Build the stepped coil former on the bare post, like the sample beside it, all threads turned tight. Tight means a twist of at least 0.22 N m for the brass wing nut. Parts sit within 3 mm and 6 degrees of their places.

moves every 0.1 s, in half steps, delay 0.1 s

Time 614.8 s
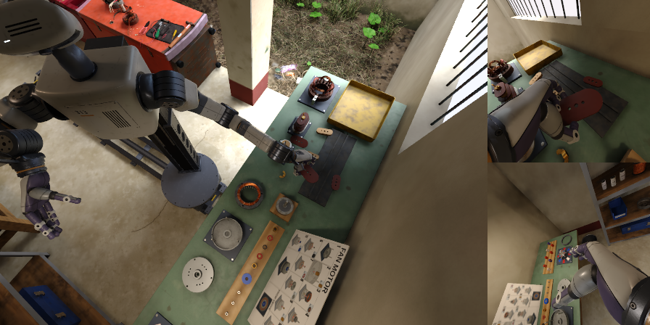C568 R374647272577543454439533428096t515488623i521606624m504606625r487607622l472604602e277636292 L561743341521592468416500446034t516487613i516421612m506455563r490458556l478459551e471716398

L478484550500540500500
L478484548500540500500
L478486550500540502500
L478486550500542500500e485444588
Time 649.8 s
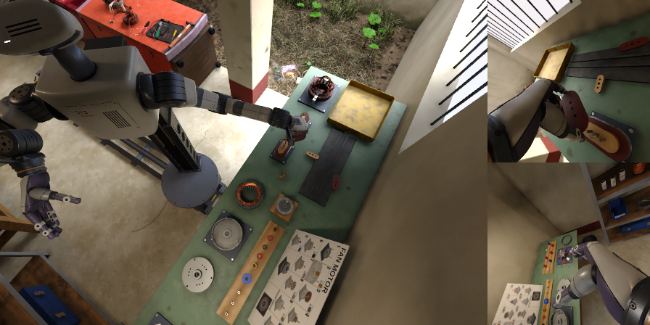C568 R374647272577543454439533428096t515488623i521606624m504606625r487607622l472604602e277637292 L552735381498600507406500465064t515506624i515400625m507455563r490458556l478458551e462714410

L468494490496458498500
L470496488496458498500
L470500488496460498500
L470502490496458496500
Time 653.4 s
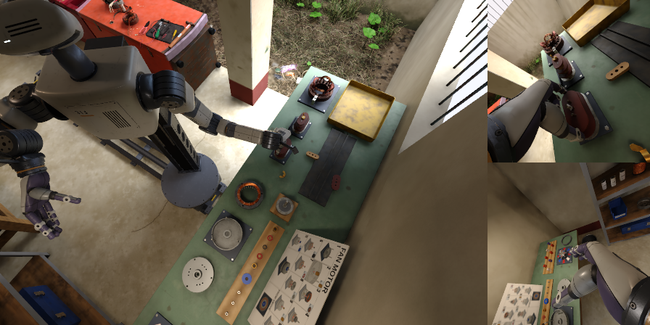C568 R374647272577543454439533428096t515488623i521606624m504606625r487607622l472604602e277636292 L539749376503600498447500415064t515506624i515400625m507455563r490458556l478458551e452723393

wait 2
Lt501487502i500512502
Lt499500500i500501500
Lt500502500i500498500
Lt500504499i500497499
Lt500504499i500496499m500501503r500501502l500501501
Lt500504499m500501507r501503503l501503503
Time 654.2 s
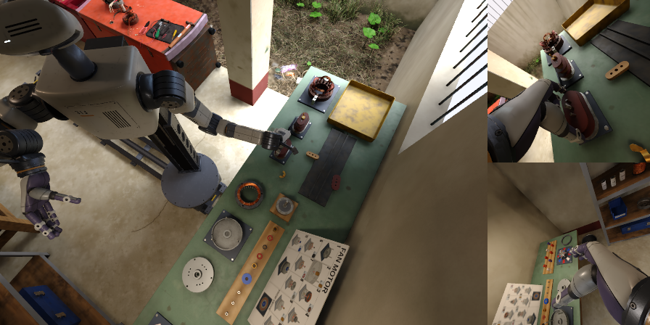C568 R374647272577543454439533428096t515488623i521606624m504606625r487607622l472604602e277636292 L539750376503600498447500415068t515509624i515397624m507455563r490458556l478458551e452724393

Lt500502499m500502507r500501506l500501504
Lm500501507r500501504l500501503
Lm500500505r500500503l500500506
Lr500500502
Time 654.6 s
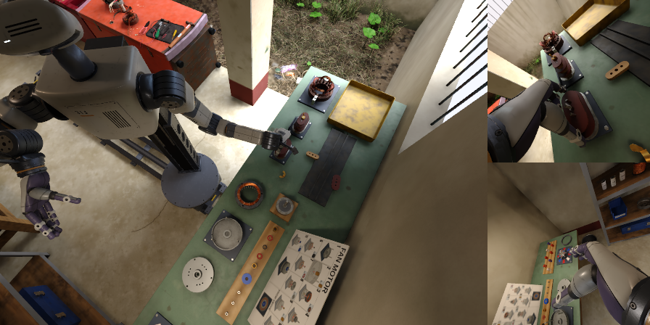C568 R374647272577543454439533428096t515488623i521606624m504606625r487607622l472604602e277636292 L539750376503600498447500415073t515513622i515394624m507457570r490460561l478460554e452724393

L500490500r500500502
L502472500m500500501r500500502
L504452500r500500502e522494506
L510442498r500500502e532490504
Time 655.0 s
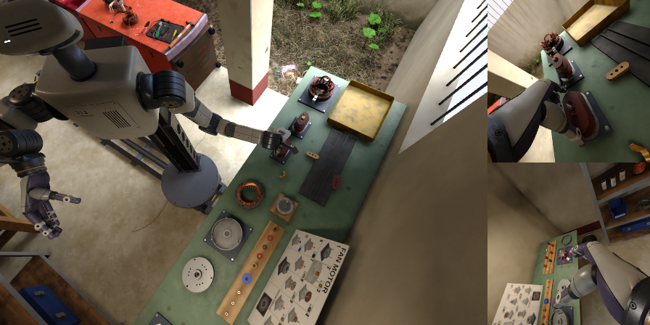C568 R374647272577543454439533428096t515488623i521606624m504606625r487607622l472604602e277637292 L539747376503600498447500415072t515512623i515394624m507457574r490460564l478460559e454723393

L510450498r500500502
L508470498
hold
hold
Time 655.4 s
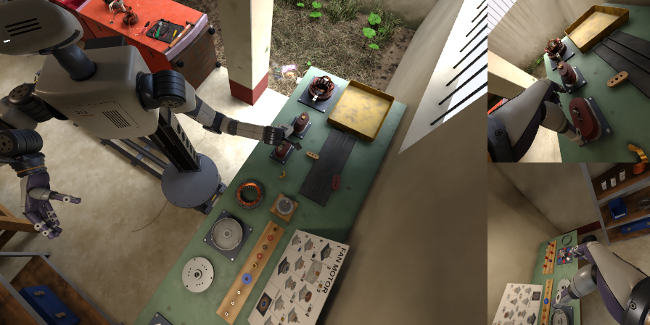C568 R374647272577543454439533428096t515488623i521606624m504606625r487607622l472604602e277636292 L541739376503600498447500415072t515512623i515394624m507457574r490460566l478460559e457722393

hold
L508498500498500496500t500484502i500512502
L520496498496500492500
L542502494490500484500i500513501
L562512490484500476500i500511500
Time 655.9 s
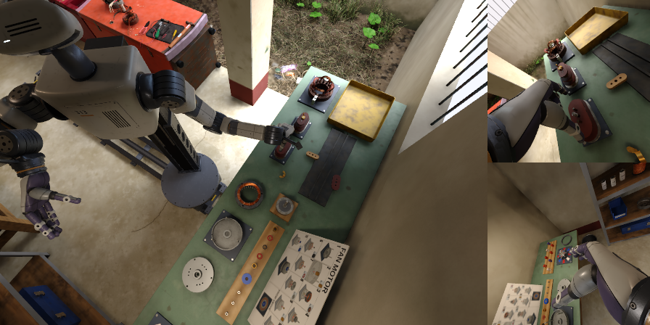C568 R374647272577543454439533428096t515488623i521606624m504606625r487607622l472604602e277636292 L542739376505600497447500415057t515502624i515404626m507457574r490460566l478460559e458722393

L580524491480500468500i500511500
L588534491478502464500t500499498i500511500e500502494
L590542489478502464500t500493499i500511500e502502496
L588544489478500464500t500490500i500505500e504502492
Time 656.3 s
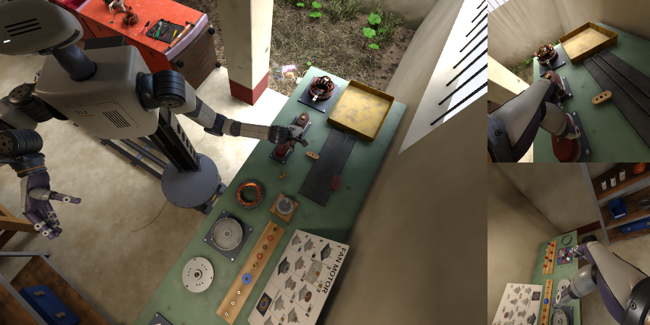C568 R374647272577543454439533428096t515488623i521606624m504606625r487607622l472604602e277637292 L559743373526595484446500416042t515495625i515419626m507457574r490460566l478460559e459722390

L582548489478500464500t500490500i500505500e502502488
L570550491480500468500t500501500i500502500
L548542494486500476500t501492499i501513498m500500499r500500499l501500499
L528530496492500486500t500497500i500502500m499500500r500499500l501501500
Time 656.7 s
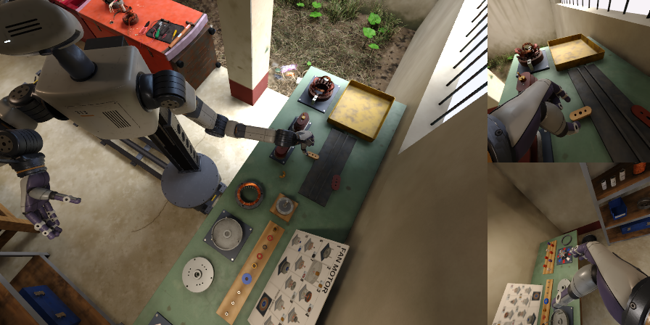C568 R374647272577543454439533428096t515488623i521606624m504606625r487607622l472604602e277636292 L573751371543586473446500416031t515486625i515424626m507457574r490460566l478460559e460722388

L512518498496500492500
L506510500t499498500m500500501r500500501
hold
Lt500498500
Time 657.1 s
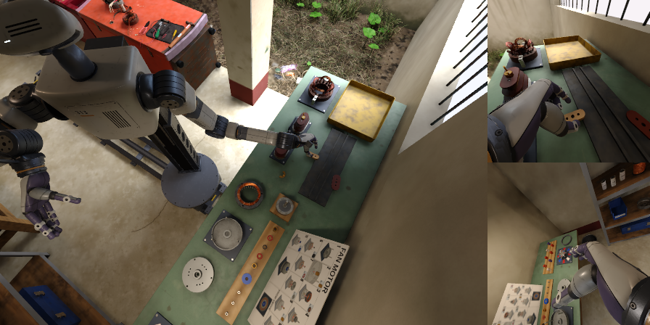C568 R374647272577543454439533428096t515488623i521606624m504606625r487607622l472604602e277636292 L577755370549582469446501416026t515483625i515427626m506457574r490459566l479461559e460723387

hold
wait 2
L500510498
L500520498
L500534498
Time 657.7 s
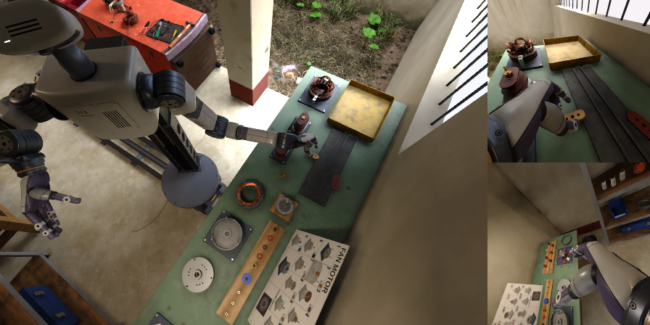C568 R374647272577543454439533428096t515488623i521606624m504606625r487607622l472604602e277637292 L577755370549582470446501416024t515481624i515426626m506457574r490460566l479461559e460723387

L502540498
L502542498
L502536498500502500500
L502524498
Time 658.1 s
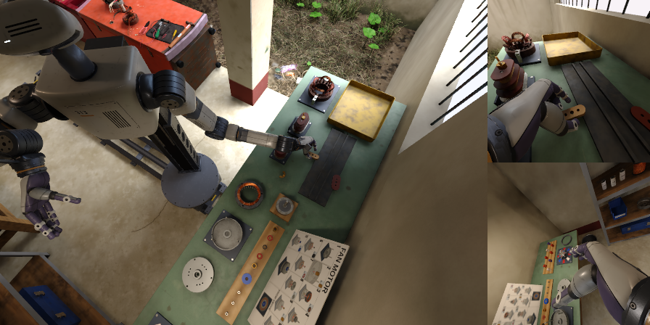C568 R374647272577543454439533428096t515488623i521606624m504606625r487607622l472604602e277637292 L578762370549582470446501416024t515481624i515426626m506457574r490460566l479461559e460723385

L500514500
hold
L500502500
hold
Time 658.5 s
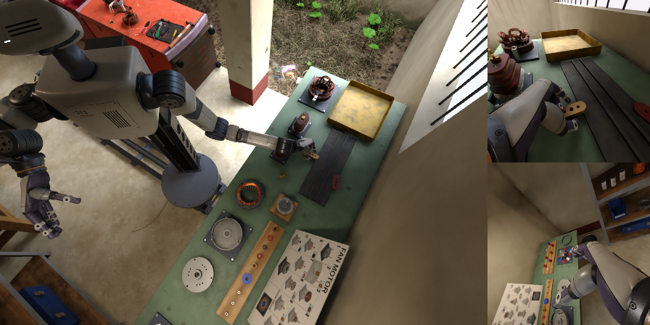C568 R374647272577543454439533428096t515488623i521606624m504606625r487607622l472604602e277636292 L578766370548582469445501416024t515481624i515426626m506457574r490460566l479461559e460723385

hold
L500500500
Lt500488500i500511500
Lt500495499i500505499m500500499r500500499
Lt500496500i500504500m500499500
Lt500496500i500505500m500499500
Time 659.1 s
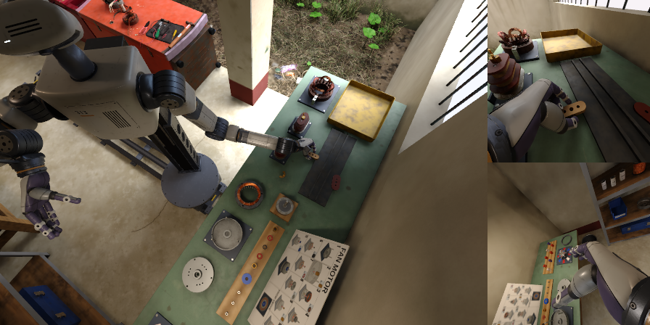C568 R374647272577543454439533428096t515488623i521606624m504606625r487607622l472604602e277637292 L578766370548582469446501416014t515474624i515433625m506457574r490460566l479461559e460723385

Lt500497500i500504500
Lt500496500i500505500
Lt500497499i500504499m500501500
Lt501490497i501510497m500501498r500500498l500499498
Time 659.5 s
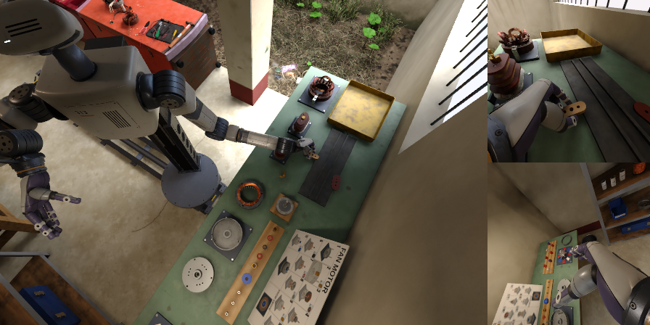C568 R374647272577543454439533428096t515488623i521606624m504606625r487607622l472604602e277637292 L578766370548582469446501416012t515472624i515435626m506456574r490460566l479461559e460723385

Lt501484495i502516494m500500497r500500497l500500497
Lt502483495i503516494m500500497l501500497
L500496500i503516495m500500497r500500497l501499497
L498486500500502500500t501483495m500500497r500500497l501499498
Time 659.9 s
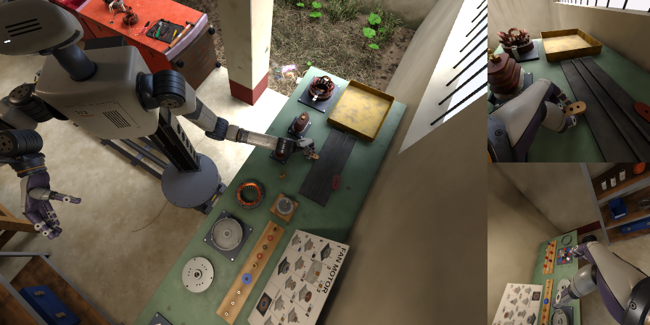C568 R374647272577543454439533428096t515488623i521606624m504606625r487607622l472604602e277637292 L578766370548582469446501416009t515471624i515437625m507456572r490460563l479461557e460723385

L496472502500508500500m500500497l500500498
L492460504500516500500m500500497r500500497l500500498e496494542
L488456508502524502500e494488562
L482460508502532502500m500500497r500499497l500499498
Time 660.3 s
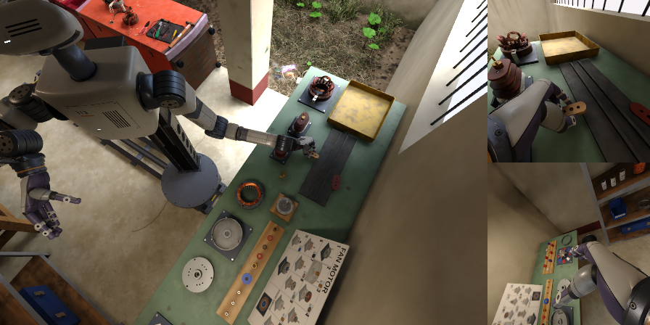C568 R374647271577543454439533428096t515488623i521606624m504606625r487607622l472604602e277636292 L577760370546582466440501420009t514471624i516437625m507456568r490460560l479460554e459722392

L478464508502538502500
L474466506502542502500t503484495m500500497
L474466506502542504500m500500497r499499499l500499499
L472468508502540504500
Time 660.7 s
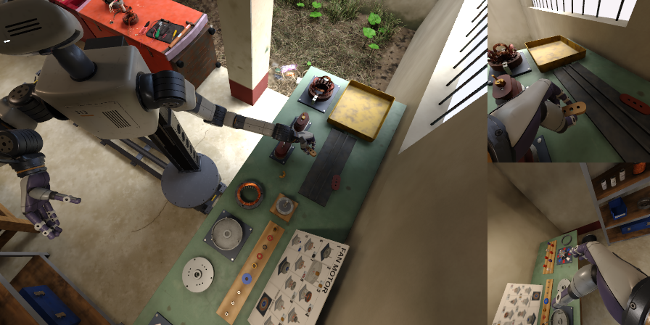C568 R374647272577543454439533428096t515488623i521606624m504606625r487607622l472604602e277636292 L573754371537583459425501434009t515471624i516437625m507456565r491459557l479460552e457719403

L472470508502540502500
L470472508502540502500m500499499r500499499l500499499
L470470506502542502500
L470470506502542502500
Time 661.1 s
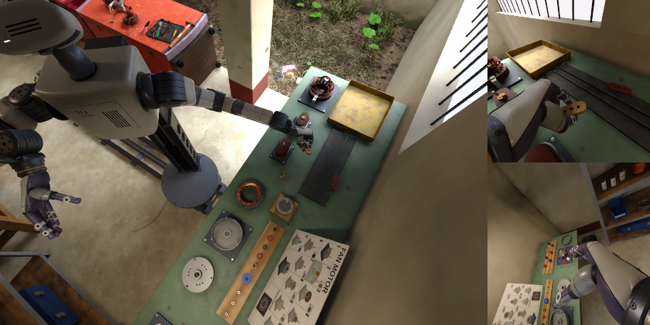C568 R374647272577543454439533428096t515488623i521606624m504606625r487607622l472604602e277636292 L567749372524585452410501456009t515470624i516437625m507456563r490458557l478459551e457711419

L470474508502540502500e511426578
L468474508502540500500e509428568
L468474508504540500500e506440554
L468474506504540500500e500456538
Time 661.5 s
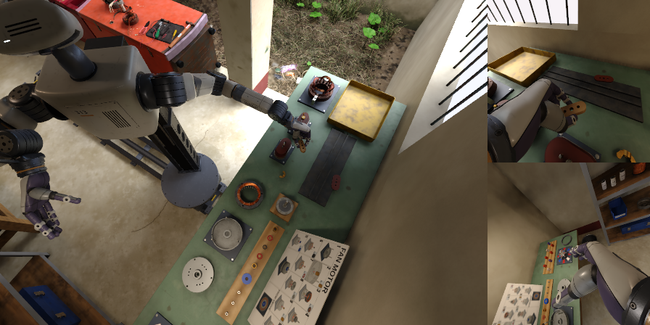C568 R374647272577543454439533428096t515488623i521606624m504606625r487607622l472604602e277636292 L560743373510586450402500482009t516470624i516437625m507455562r490458556l478458551e458698433

L468474504504542502500e498468528
L466476504502542502500e496476520
L466478504502540500500e494486512
L466478506502540500500e490496506
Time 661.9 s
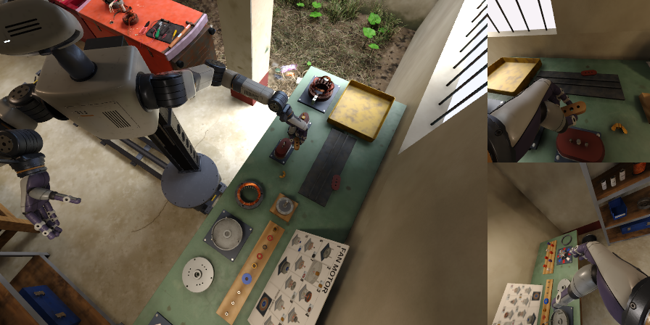C568 R374647272577543454439533428096t515488623i521606624m504606625r487607622l472604602e277637292 L553739374496587451400500508009t516470624i516437625m507455562r490458556l478458551e458691439

L464480506502542500500e490506500
L464482506504542500500e492512494
L464490504504540498500e492518488
L468500504504536498500e494524482
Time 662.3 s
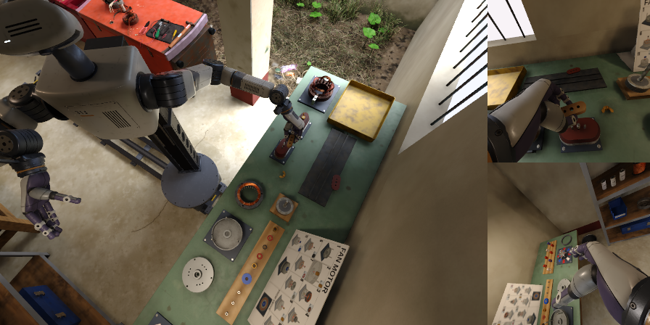C568 R374647272577543454439533428096t515488623i521606624m504606625r487607622l472604602e277637292 L546735375484588456406500534009t516470624i516437625m507455562r490458556l478458551e456691440

L474508504502530500500e496528480
L486512502500520500500e498524482
L492512500500510500500e500518486
L498508500
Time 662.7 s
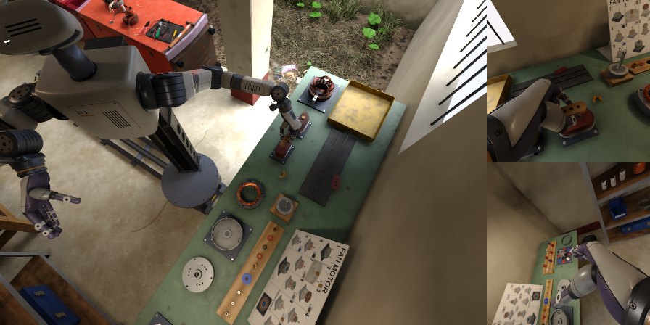C568 R374647272577543454439533428096t515488623i521606624m504606625r487607622l472604602e277637292 L541736376476589461415500552009t516470624i516437625m507455562r490458556l478458551e455696436

hold
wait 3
L500502500
hold
hold
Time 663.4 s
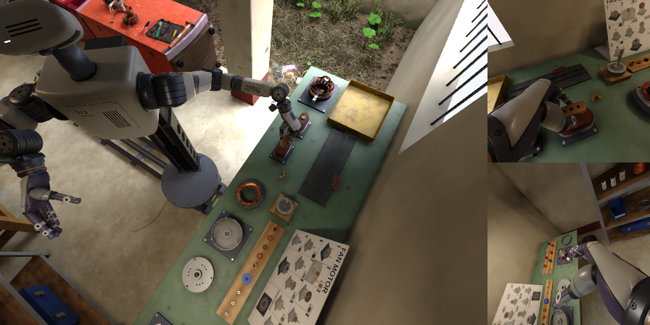C568 R374647272577543454439533428096t515488623i521606624m504606625r487607622l472604602e277637292 L540737376476589462416500554009t516470624i516437625m507455562r490458556l478458551e455697435

hold
L500502500
L500504500
L500510500502498498500
L500512500
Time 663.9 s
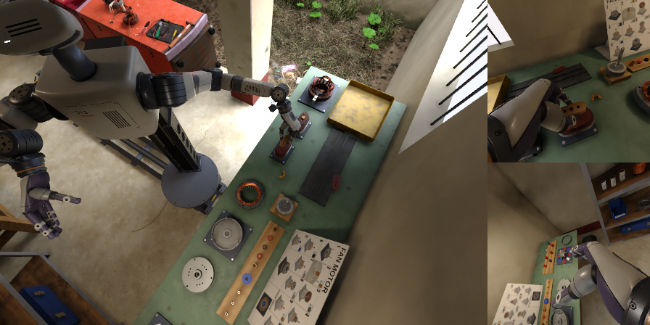C568 R374647272577543454439533428096t515488623i521606624m504606625r487607622l472604602e277637292 L540737376476589462416500554009t516470624i516437625m507455562r490458556l478458551e455697435

L500514500
L500514500
L500518500
L500518498
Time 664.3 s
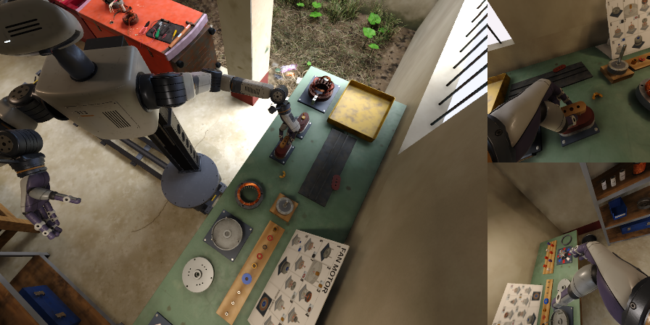C568 R374647272577543454439533428096t515488623i521606624m504606625r487607622l472604602e277637292 L540740376477590462415501553009t516470624i516437625m507455562r490458556l478458551e455698435

L500522498
L500524500
L500526502
L500526500
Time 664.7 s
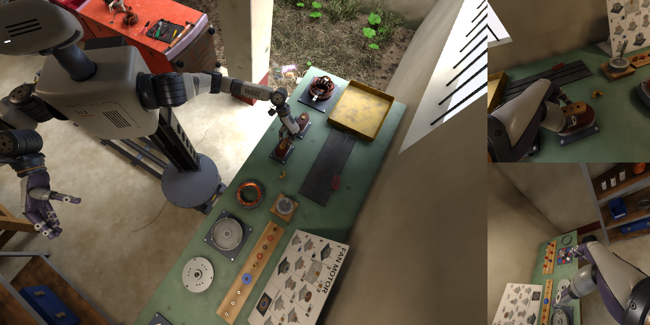C568 R374647272577543454439533428096t515488623i521606624m504606625r487607622l472604602e277637292 L540744376477590462415501553009t516470624i516437625m507455562r490458556l478458551e454700433

L500520500
L500512500
L500504500
hold
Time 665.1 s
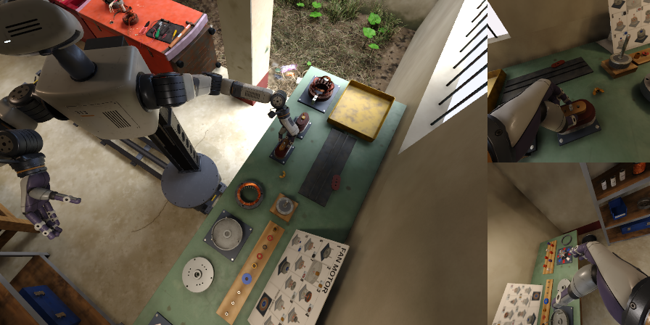C568 R374647272577543454439533428096t515488623i521606624m504606625r487607622l472604602e277637292 L541747376477590462415501553009t516470624i516437625m507455562r490458556l478458551e454701432

hold
Lt502485496r500499500
Lt501490498i500508498m500500501
Lt500507502i498489502m500501504r500500501l500500501
Lt500525503i499474502m500503505r500502503l501502502
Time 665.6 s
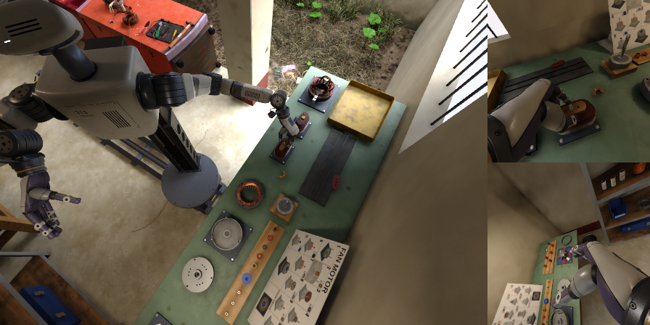C568 R374647272577543454439533428096t515488623i521606624m504606625r487607622l472604602e277637292 L541747376477590462415501553010t516471624i516436626m507455563r490457556l478458551e454701432

L500504500t499535501i499462499m500500507r500502507l501501503
L500506500500498500500t499535497m499500508r500503506l500501505
Li501481496l500501504
Lm500500504r500501503
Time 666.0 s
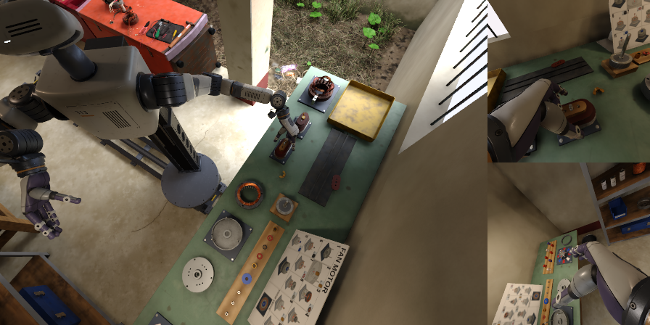C568 R374647272577544454439533428096t515488623i521606624m504606625r487607622l472604602e277637292 L541748376477590462415501552063t515506625i514400625m506457571r490460563l478459555e454701432

Lt500504499m500500502l500500502
L500498500l500500502
Lr500499501
L502498500t500489502i500505502r500499501l501501502
L502488498i500511502
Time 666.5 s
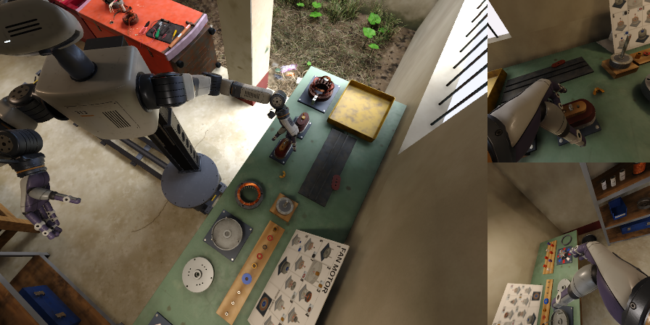C568 R374647272577543454439533428096t515488623i521606624m504606625r487607622l472604602e277637292 L541748376478590462415501552072t515512623i515394624m506457574r490460565l478460558e454701432

L506476494502500500500t500487501i500511502
L522460484506498498500t500491497i500512497
L542450470510496498500t500491493i500510493
L566448453516494498500t500490486i500511486
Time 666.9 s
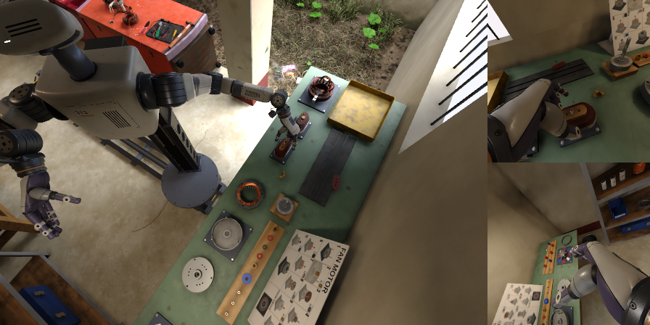C568 R374647272577543454439533428096t515488623i521606624m504606625r487607622l472604602e277637292 L542744375478590463414500552051t515498625i515407626m506457574r490460566l479461559e456700433

L584452439520492498500t501489485i501511485
L593460433520492496500t501491490i501507492
L597462431520492496500t500492496i500507498m500500499r500500499l500500499
L595464431522490496500t500498497i500502498m501500500r500500501l500500501
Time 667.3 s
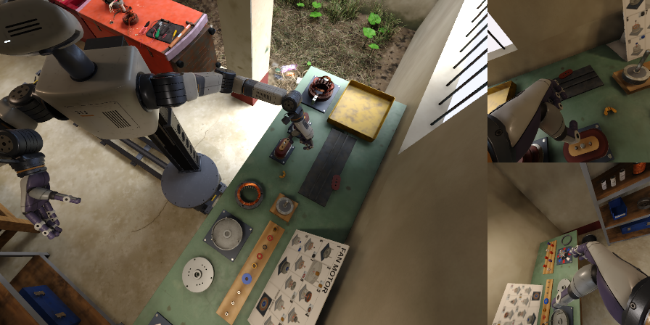C568 R374647272577543454439533428096t515488623i521606624m504606625r487607622l472604602e277637292 L557735365481594473412496548030t516485609i516422610m506457574r490460566l479461559e473694429

L597462431522490496500t499496500i500505498m500500499r500500499l500500499
L597464429522490498500t501486495i502513492m500500497r500500498l500500498
L597468431522492498500t500500499i500499499m499500500r499500500l500500501
L597468427522492498500m500500501r500500501l500500501
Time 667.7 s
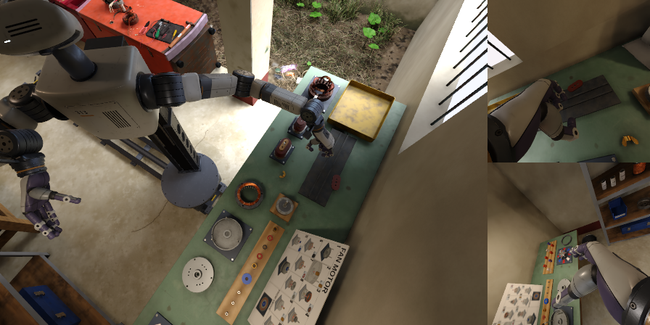C568 R374647272577543454439533428096t515488623i521606624m504606625r487607622l472604602e277637292 L575728352483597485409491541020t516478607i517429607m506457573r490460565l479461558e493686417

L595470429522492498500
L587474435520492498500
L576480443518492498500
L562488454514494498500
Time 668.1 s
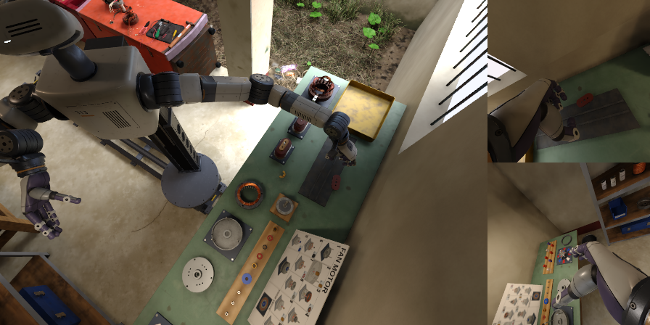C568 R374647272577544454439533428096t515488623i521606624m504606625r487607622l472604602e277637292 L594722338484599499407485534025t516481606i516425607m506457574r490460566l479461559e513670392

L548492464510496498500
L532494480506496498500
L516498492
hold
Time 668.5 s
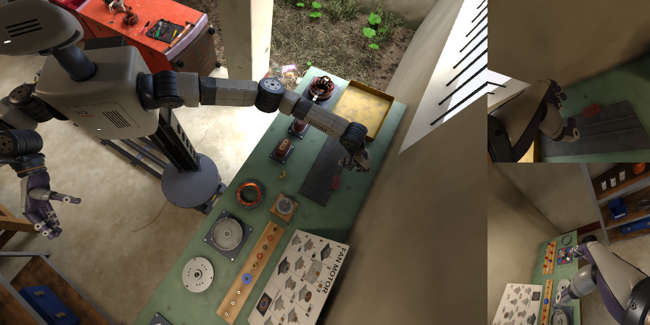C568 R374647271577544454439533428096t515488623i521606624m504606625r487607622l472604602e277636292 L603720332485599505406484531026t516481606i516425607m506457574r490460566l479461559e517662381

hold
hold
L500500498
hold
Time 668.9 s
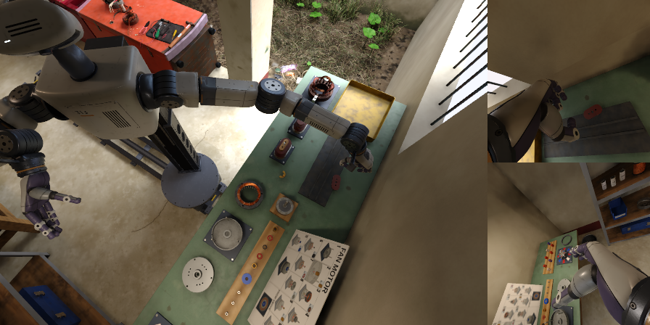C568 R374647272577543454439533428096t515488623i521606624m504606625r487607622l472604602e277637292 L603721332485599505406484530026t516481606i516425607m506457574r490460566l479461559e517662380

R500504500 L500502500
R500512500e500512500 L500512500e502504500
R500524500e500526500 L500526500e502518500
R500540500e500540500 L500540500e502536500
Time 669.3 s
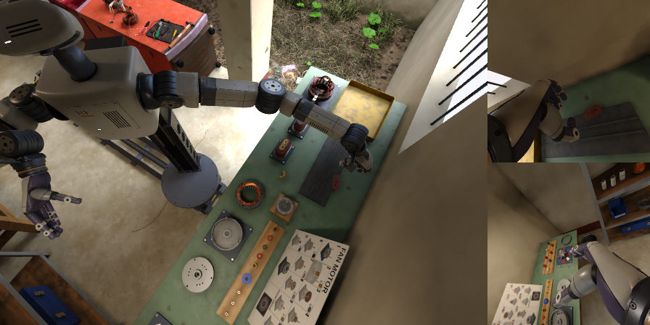C568 R374648272577543454439533428096t515488623i521606624m504606625r487607622l472604602e277637292 L603722332485599505406484530026t516481606i516425607m506457574r490460566l479461559e517662380

R500550500e500548500 L500552500e500548498
R500556500e498552500 L500556500e500550496
R500548500e500546500 L500550500e500546498
R500544500e500544500 L500544500e500544500
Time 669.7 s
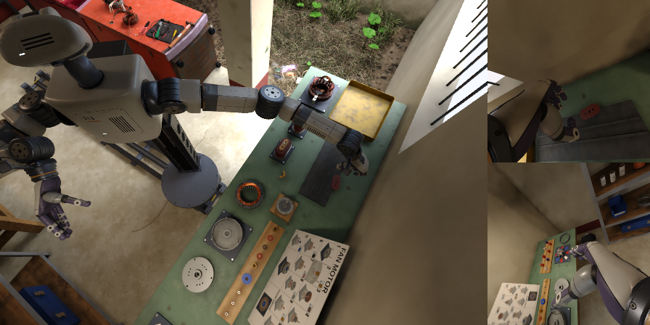C568 R374658272577543454439533428096t515488623i521606624m504606625r487607622l472604602e277646292 L603731332485599505406484530026t516481606i516425607m506457574r490460566l479461559e517670380

R500544500e500544500 L500544500e500544500
R500544500e500544500 L500544500e500544500
R500546500e500544500 L500546500e500544498
R500540500e500538500 L500540500e500540500
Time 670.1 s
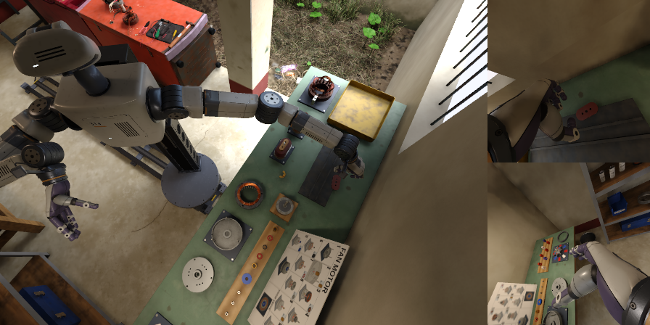C568 R374666272577543454439533428096t515488623i521606624m504606625r487607622l472604602e277654292 L603740332485599505406484530026t516481606i516425607m506457574r490460566l479461559e517678380

R500538500e500538500 L500538500e500538500
R500536500e500538500 L500536500e502538500
R500540500e500542500 L500540500e500540500
R500538500e500540500 L500538500e500540500
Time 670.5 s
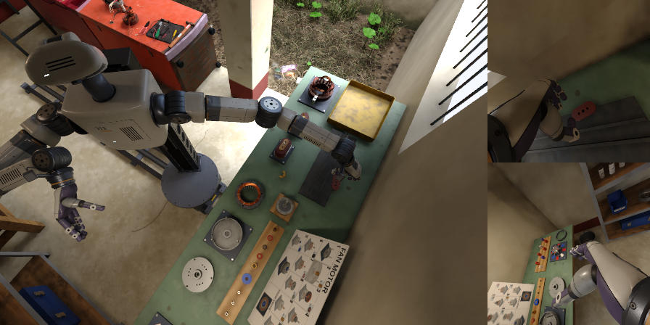C568 R374674272577543454439533428096t515488623i521606624m504606625r487607622l472604602e277662292 L603747332485599505406484530026t516481606i516425607m506457574r490460566l479461559e517686380

R500538500e500538500 L500538500e500538500
R500536500e500536500 L500538500e500538500
R500540500e500538500 L500540500e500538500
R500540500e500540500 L500540500e500540500
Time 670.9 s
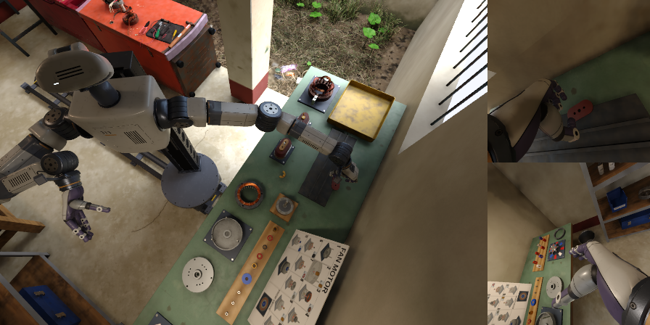C568 R374681272577543454439533428096t515488623i521606624m504606625r487607622l472604602e277669292 L603755332485599505406484530026t516481606i516425607m506457574r490460566l479461559e517693380

R500536500e500536500 L500534500e502536502
R500524500e502528500 L500524500e502532504
hold
hold
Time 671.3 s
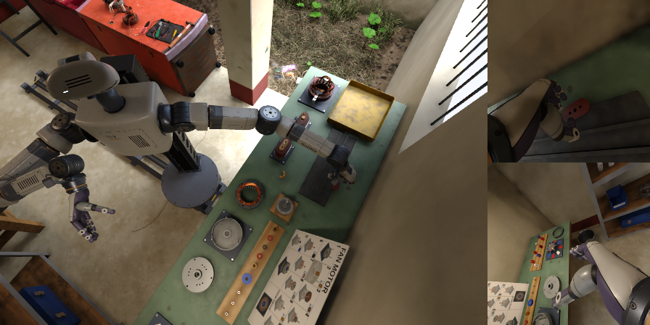C568 R374687272577543454439533428096t515488623i521606624m504606625r487607622l472604602e277676292 L603761332485599505406484530026t516481606i516425607m506457574r490460566l479461559e517700380

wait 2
R500502500
hold
L500506500
L500514500
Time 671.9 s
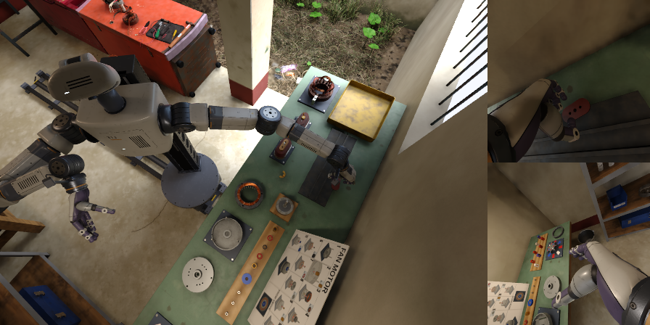C568 R374687272577543454439533428096t515488623i521606624m504606625r487607622l472604602e277676292 L603761332485599505406484530026t516481606i516425607m506457574r490460566l479461559e517701380

L500526502
L500536502
L500538502
L500534500
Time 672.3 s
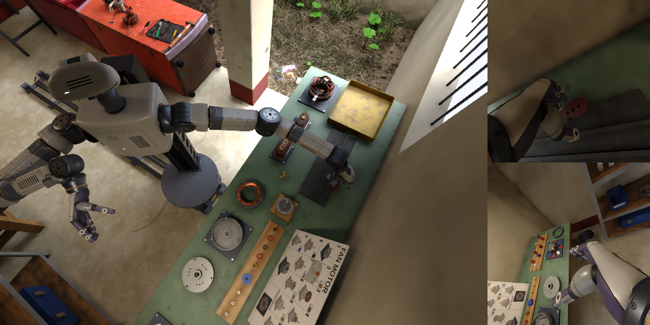C568 R374687272577543454439533428096t515488623i521606624m504606625r487607622l472604602e277676292 L603766333485599505406484530026t516481606i516425607m506457574r490460566l479461559e517704379

L500522500
L500516500
hold
hold
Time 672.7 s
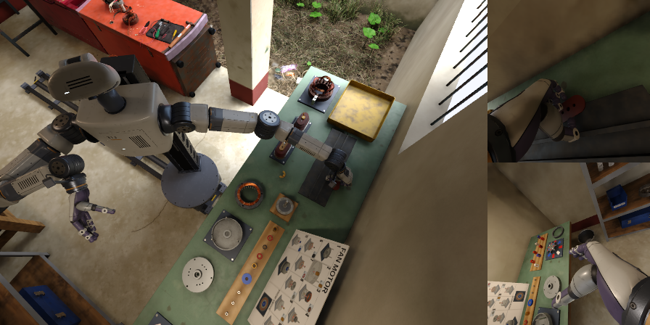C568 R374687272577543454439533428096t515488623i521606624m504606625r487607622l472604602e277676292 L603770333485599505406484530026t516481606i516425607m506457574r490460566l479461559e516706378

L500500500
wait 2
L500498500t501496500i501505500
hold
L500498500t501496500
